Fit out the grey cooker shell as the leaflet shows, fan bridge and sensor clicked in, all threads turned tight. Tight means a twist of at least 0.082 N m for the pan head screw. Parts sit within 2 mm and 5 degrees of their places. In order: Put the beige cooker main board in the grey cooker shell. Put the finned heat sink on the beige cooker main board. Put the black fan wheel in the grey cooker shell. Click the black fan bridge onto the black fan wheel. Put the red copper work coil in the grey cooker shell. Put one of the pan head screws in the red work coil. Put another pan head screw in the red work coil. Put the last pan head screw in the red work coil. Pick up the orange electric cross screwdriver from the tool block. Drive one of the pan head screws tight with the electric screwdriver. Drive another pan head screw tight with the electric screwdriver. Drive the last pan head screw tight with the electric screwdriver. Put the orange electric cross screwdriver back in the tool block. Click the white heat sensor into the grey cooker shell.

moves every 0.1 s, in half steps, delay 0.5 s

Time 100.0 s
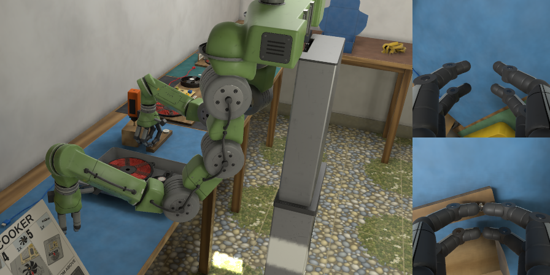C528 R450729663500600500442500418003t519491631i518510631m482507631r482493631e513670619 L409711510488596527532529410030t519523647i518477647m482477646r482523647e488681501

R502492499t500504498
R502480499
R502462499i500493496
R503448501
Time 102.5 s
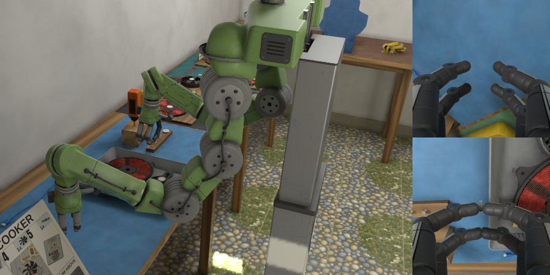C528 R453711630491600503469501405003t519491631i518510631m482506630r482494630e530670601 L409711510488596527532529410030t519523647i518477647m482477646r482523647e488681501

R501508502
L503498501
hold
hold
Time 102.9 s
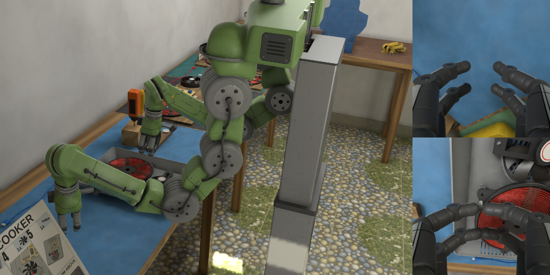C528 R455714616489599503482501402003t519491631i518510631m482506630r482494630e535672599 L409711510488596527532529410030t519523647i518477647m482477646r482523647e488681501

hold
hold
hold
R503500501
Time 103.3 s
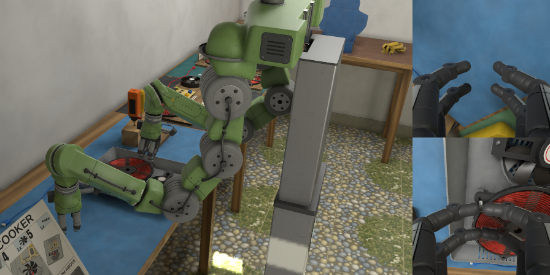C528 R454716616489599502481500402003t519491631i518510631m482506630r482494630e535673599 L409711511488596527532529410030t519523647i518477647m482477646r482523647e488681501

hold
hold
hold
R501506502
R501512502
R501510502
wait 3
R503504501499500503500
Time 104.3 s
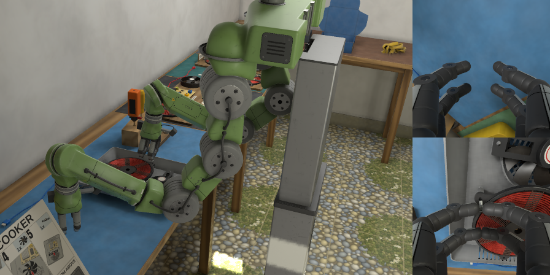C528 R454717616489599502482500402003t519491631i518510631m482506630r482494630e535673599 L409711511488596527532529410030t519523647i518477647m482477646r482523647e488681501

R503508501
R502512499
R502512499
hold
hold
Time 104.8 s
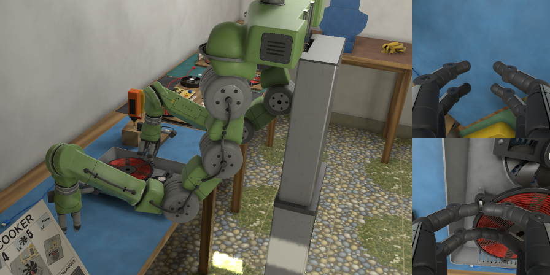C528 R454718616488599502481500402003t519491631i518510631m482506630r482494630e535674599 L409711511488596527532529410030t519523647i518477647m482477646r482523647e488681501

hold
Rt500503498i500494497m500497498r500503498
Rt500501499i500498499m500499499r500501499
Rt500499500i500501500m500501500r500499500
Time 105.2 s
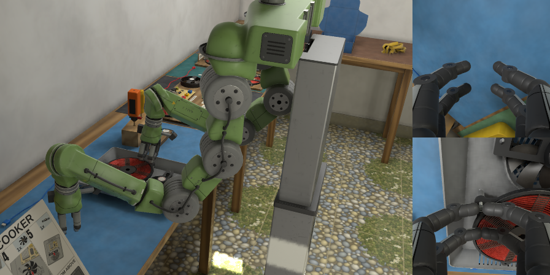C528 R454721616488599502481500402003t519491631i518510631m482506630r482494630e536675598 L409711511488596527532529410030t519523647i518477647m482477646r482523647e488681501

Rt500498500i500502500m500501500r500499500
Rt500497500i500503500m500502500r500498500
Rt500495500i500506500m500507500r500493500
Ri500504499
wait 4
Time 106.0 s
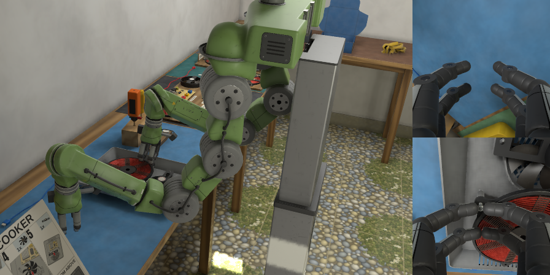C528 R454721616488599502481500402007t519488631i518511631m482508630r482492630e536675598 L409711511488596527532529410030t519523647i518477647m482477646r482523647e488681501

hold
hold
hold
hold
R503486501
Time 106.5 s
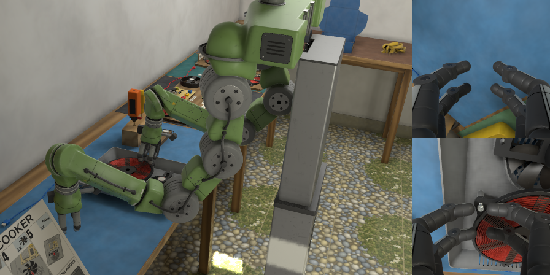C528 R454721616488599502481500402014t519485631i518515630m482514630r482486630e536675598 L409711511488596527532529410030t519523647i518477647m482477646r482523647e488681501

R503472501
R500460500
R502458499
R502462499
R503472501
R501484502
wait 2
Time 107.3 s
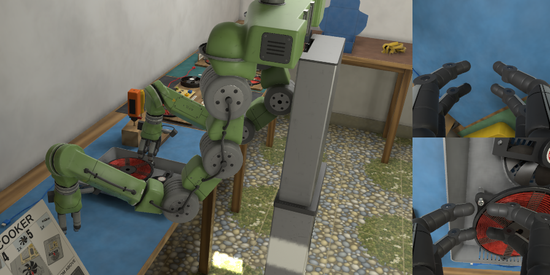C528 R454714616487599502481500402014t519485631i518515630m482514630r482486630e535672599 L409711511488596527532529410030t519523647i518477647m482477646r482523647e488681501

hold
R502500521499500498500
R501500545500498496500
R499502566500496496500
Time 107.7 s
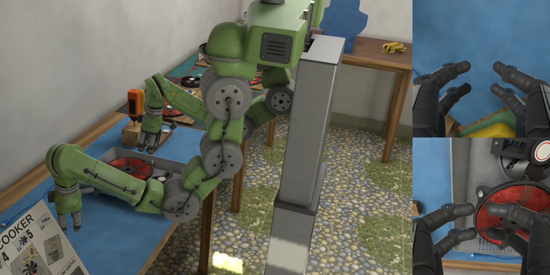C528 R454710616488599502481499402014t519485631i518515630m482514630r482486630e534671599 L409711511488596527532529410030t519523647i518477647m482477646r482523647e488681501

R498504582500496496500
R498504598499496494500
R498504607501494493500
R498504612501494493500
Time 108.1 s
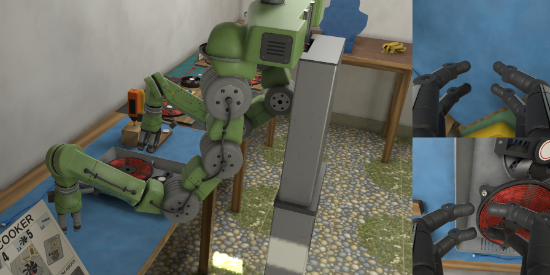C528 R454710621489599501482500402014t519485631i518515630m482514630r482486630e532670600 L410711510488596527532529410030t519523647i518477647m482477646r482523647e488681501

R498504612501494493500
R498504607501494493500
R498508598502496495500
R499522571503498496500
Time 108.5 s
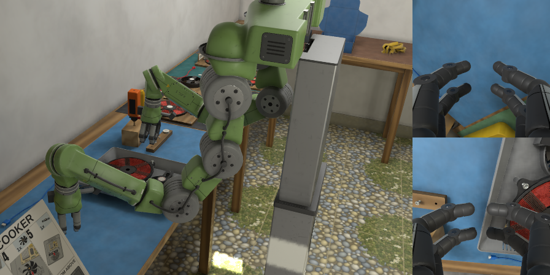C528 R453711641494600500486499401014t519485631i518515630m482514630r482486630e524667607 L409711511488596527532529410030t519523647i518477647m482477646r482523647e488681501

R499538541501498497500
R501542515502498499500
R502536504
R501520497
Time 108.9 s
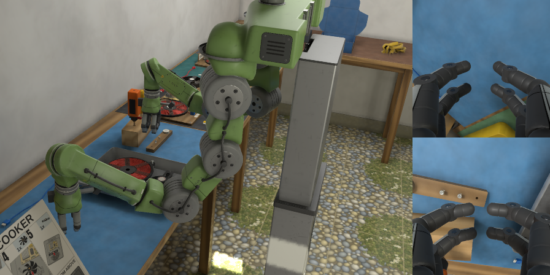C528 R453712664499600499490499401014t519485631i518515630m482514630r482486630e514663619 L409711511488596527532529410030t519523647i518477647m482477646r482523647e488681501

hold
hold
R502500499
R502502499
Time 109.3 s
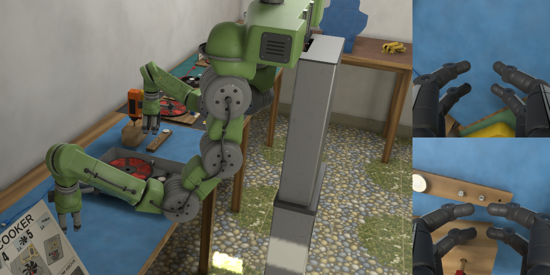C528 R453721670501600499491499400014t519485631i518515630m482514630r482486630e513664622 L409711511488596527532529410030t519523647i518477647m482477646r482523647e488681501

R502518499
R499532498
R499534498
R502526499501500502500
R504514498
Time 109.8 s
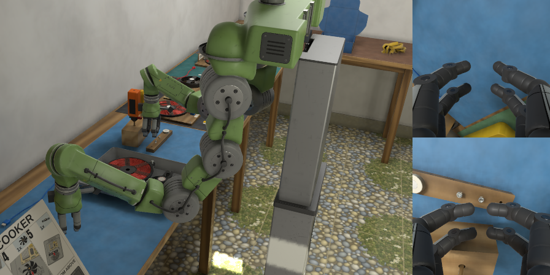C528 R452722670501600500491500400014t519485631i518515630m482514630r482486630e513665622 L410711511488596527532529410030t519523647i518477647m482477646r482523647e488681501

hold
R502498499
hold
Rt500504499i500497500m500498500r500502500
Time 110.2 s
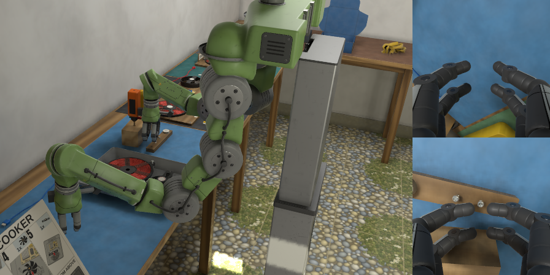C528 R452728669501600500491500400014t519485631i518515630m482514630r482486630e513667622 L409711511488596527532529410030t519523647i518477647m482477646r482523647e488681501

Rt500506499i500495500m500495500r500504500
hold
Rt500504500i500495500m500495500r500504500
Rt500503500i500495500m500495500r500504500
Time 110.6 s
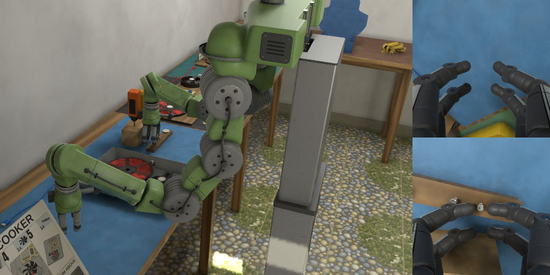C528 R452729669500600500491500400014t519485631i518515630m482514630r482486630e513667622 L410711511488596527532529410030t519523647i518477647m482477646r482523647e488681501

Rt500498500i500500501m500495500r500504500
Rm500496500r500505500
Rt500501500i500498499m500499500r500501500
Rt500504499i500495497m500497498r500503498
Rt500505498i500493496m500495496r500504496
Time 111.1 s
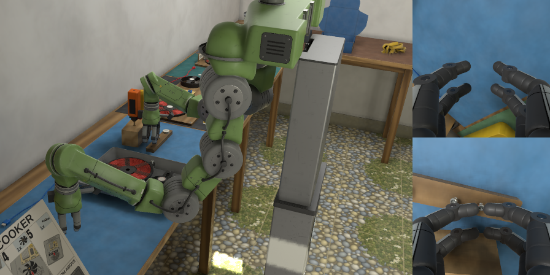C528 R452729669500600500491500400004t519491630i518510631m482509630r482490630e513667622 L409711511488596527532529410030t519523647i518477647m482477646r482523647e488681501

Ri500494497m500496497r500504497
R502500499t500503499i500496498m500498499r500502499
R502498499
R502488499
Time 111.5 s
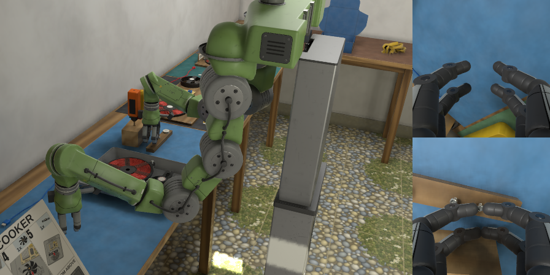C528 R452729669500600500491500400004t519490631i518510631m482506631r482493631e513667622 L409711511488596527532529410030t519523647i518477647m482477646r482523647e488681501

R502476499
R500458500
R502446499
R502446499
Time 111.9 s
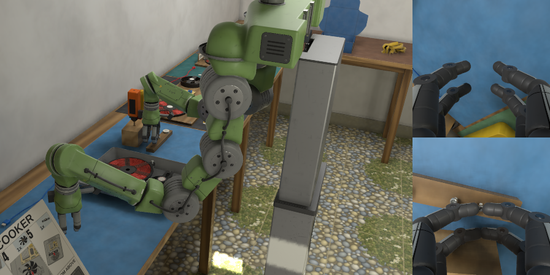C528 R452729669500600500491500400003t519490631i518509631m482506630r482493630e513667622 L410711511488596527532529410030t519523647i518477647m482477646r482523647e488681501

R502456499
R501474502
hold
hold
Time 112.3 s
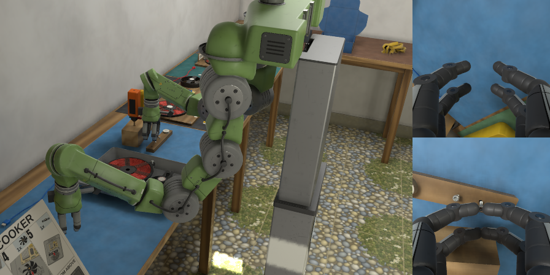C528 R452723669500600500491500400003t519491631i518509631m482506630r482493630e513665622 L409711511488596527532529410030t519523647i518477647m482477646r482523647e488681501

hold
R501488486500496500500
R499478469500492500500
R495480439501486502500
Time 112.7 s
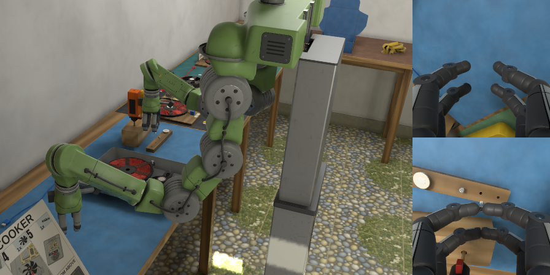C528 R452715670500600500491500400003t519491631i518509631m482506630r482493630e512663622 L410711511488596527532529410030t519523647i518477647m482477646r482523647e488681501

R494492415499480503500e519504458
R491498396499474503500t499503497i500496499e522504452 Le500498500
R488498387501470502500
R489498384501470502500m500497498
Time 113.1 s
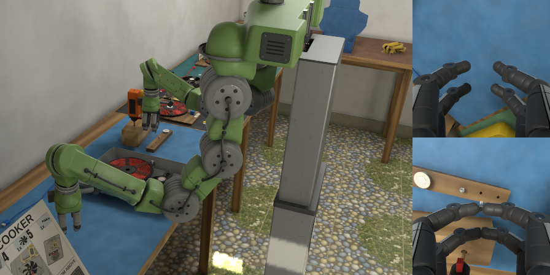C528 R452714668500600500493500400003t519491631i518509631m482506630r482493630e513663621 L409711511488596526532529410030t519523647i518477647m482477646r482523647e488681501

R489496384499470503500t500503498i500494497r500503498
R489498384499470503500i500493496m500496498
R489498384499470503500m500495498r500504498
R489498384499470503500t500503498i500492495
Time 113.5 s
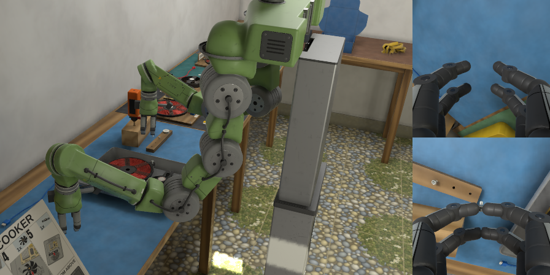C528 R450712649498600501509501400003t518491631i518510631m482506630r482493630e518664610 L410711511488596527532529410030t519523647i518477647m482477646r482523647e488681501

R489498384499470503500
R489498384499470503500i500493496
R489496384497470504500
R489496386497470504500
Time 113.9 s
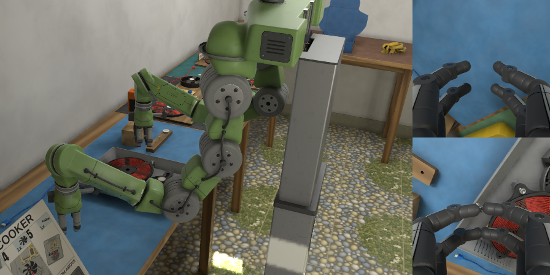C528 R447712624496600501531502405003t518491630i518510632m482506630r482493630e522666602 L409711511488596527532529410030t519523647i518477647m482477646r482523647e488681501

R490498395498472501500
R492504412498476501500
R493508431499482503500
R497520461499490503500
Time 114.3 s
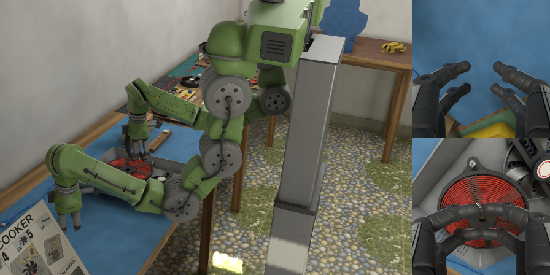C528 R444711599494600501552504415003t518491630i518510632m482505630r482493630e523667596 L409711510488596527532529410030t519523647i518477647m482477646r482523647e488681501

R500526487t500502500i499493496m500497498
R502518499i499494496r500503499
Ri499494496m500498499r500502499
Ri499495497
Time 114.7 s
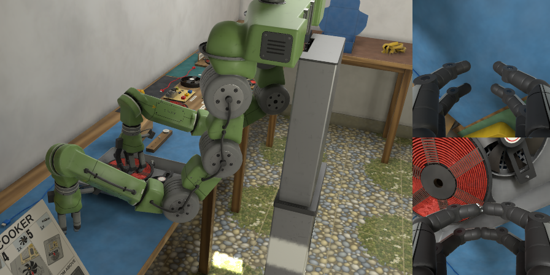C528 R442712577493600500567504426003t518491630i518510632m482505630r482493630e520667591 L409711510488596527532529410030t519523647i518477647m482477646r482523647e488681501

Ri499495497
Ri499496498
R502500504499500494500i499496498
R502502504496500488500i499496498
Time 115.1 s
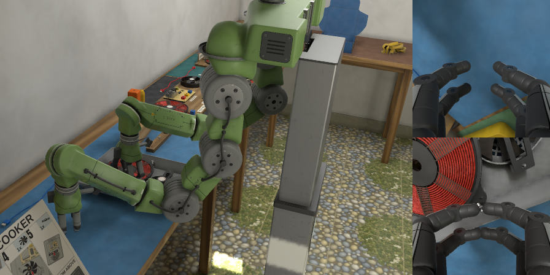C528 R441716574493600499569505428003t518490631i518509632m482505630r482493630e520668591 L409711510488596527532529410030t519523647i518477647m482477646r482523647e488681501

R502504504496500484500i499496498
R503504505495498482500i499496498
R502506504497498486500t501503498i499496498
R504508503498500492500i499496498
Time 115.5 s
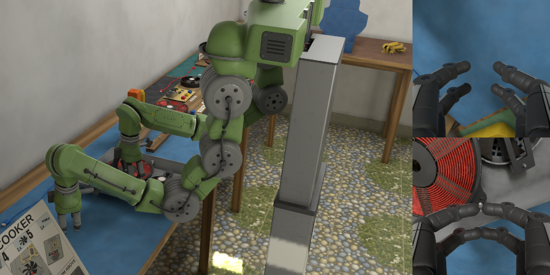C528 R441716574493600499569504428003t518490631i518509631m482505630r482493630e519668591 L409711510488596527532529410030t519523647i518477647m482477646r482523647e488681501

R503506501i499496498
Rt500503498i499496498
Ri499496498
Ri499496498
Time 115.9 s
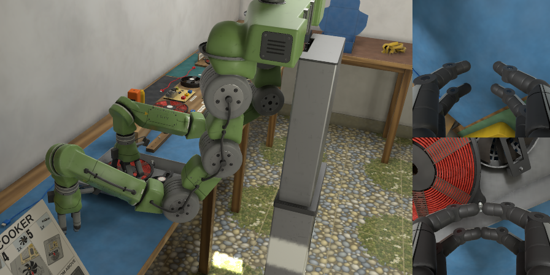C528 R441717575505600496570494428003t518490631i518509632m482505630r482493630e513665591 L409711510488596527532529410030t519523647i518477647m482477646r482523647e488681501

Ri499496498
R503498501502500504500i499496498
R503498501504500507500i499496498
R503498501504500507500i499496498
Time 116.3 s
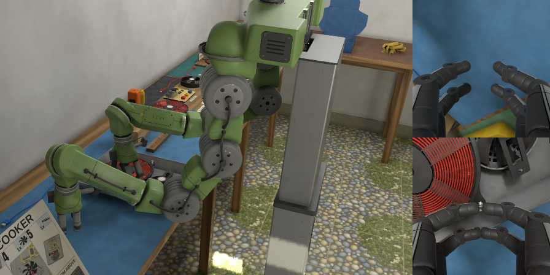C528 R442718574507600496569492428003t519490631i518509632m482505630r482493630e513665591 L409711510488596527532529410030t519523647i518477647m482477646r482523647e488681501

R503498501503500505500i499496498
Ri499496498
R503500501i499496498
Ri499496498
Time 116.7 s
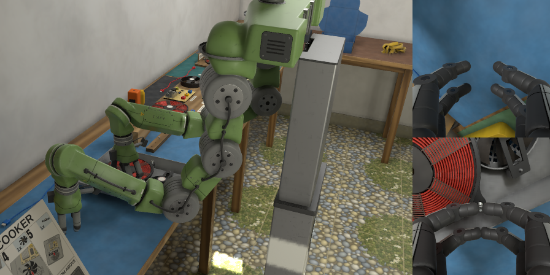C528 R441718574505600497569494428003t519490631i518509632m482505630r482493630e514666590 L409711510488596527532529410030t519523647i518477647m482477646r482523647e488681501

Ri499496498
Ri499496498
R503502501497500499500i499496498
R502508499496500497500i499496498
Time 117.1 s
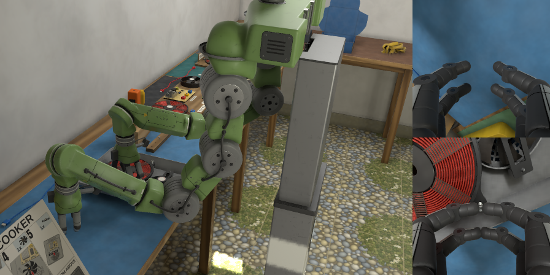C528 R441718575502600498569497428003t519490631i518509632m482505630r482493630e515667590 L409711510488596527532529410030t519523647i518477647m482477646r482523647e488681501

R502512499i499496498
R503512501i499496498
Ri499496498
R503502501i499496498r500503499
Rt500504498i499496498
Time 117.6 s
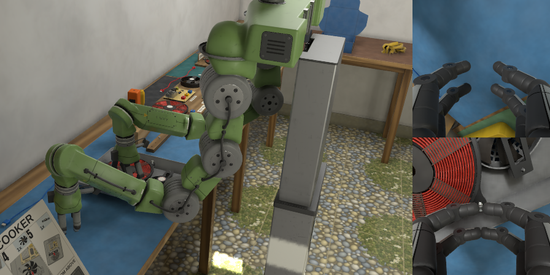C528 R442719574503600497569495428003t519490631i518509632m482505630r482493630e515667591 L409711510488596527532529410030t519523647i518477647m482477646r482523647e488681501

Ri499496498
Rt500503498i499497498m500498499r500502499
Rt500501499i500499499m500499499r500501499
Rt500499500i500501500m500501500r500499500
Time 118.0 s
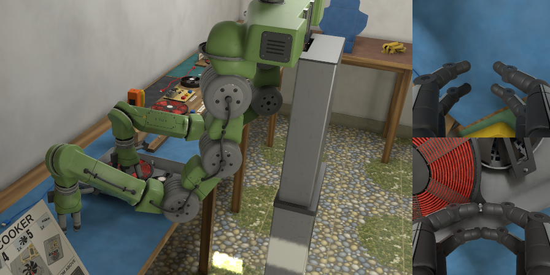C528 R441721574504600497569495428003t519490631i518509632m482505630r482493630e515667591 L409711510488596527532529410030t519523647i518477647m482477646r482523647e488681501

Rt500498500i500502500r500498500
Rt500497500i500503500m500502500r500498500
Rt500496500i500505500m500506500r500496500
R501498502m500508500r500495500
Ri500503499
Rr500497500
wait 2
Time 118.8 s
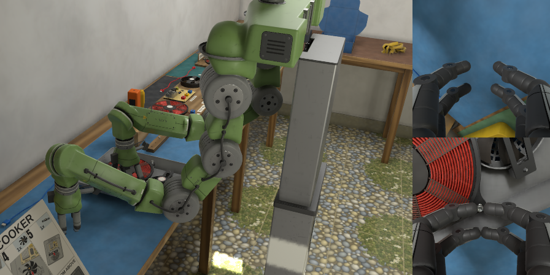C528 R442721574504600497569495428008t519487631i518512631m482508631r482490630e515667591 L409711510488596527532529410030t519523647i518477647m482477646r482523647e488681501

hold
hold
Rt500500499
R503496501
R503486501
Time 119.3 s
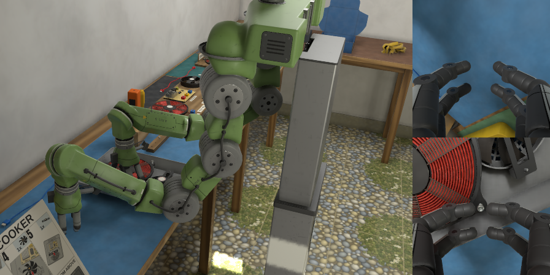C528 R441721574504600497569495428013t519486631i518515631m482515631r482486630e515667591 L409711510488596527532529410030t519523647i518477647m482477646r482523647e488681501

R503472501
R501460502
R503456501
R503460501
R503470501
R503484501
hold
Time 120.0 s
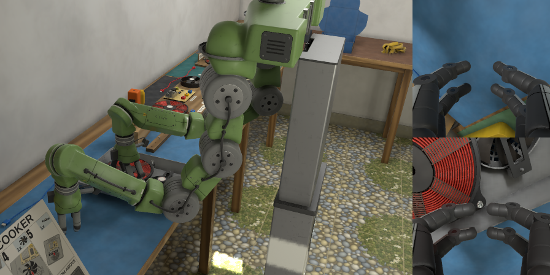C528 R441716574503600497569495428013t519486630i518515631m482515631r482486630e514666591 L409711510488596527532529410030t519523647i518477647m482477646r482523647e488681501

hold
R504500525500508500500
R508500554500516500500
R513500581503524501500
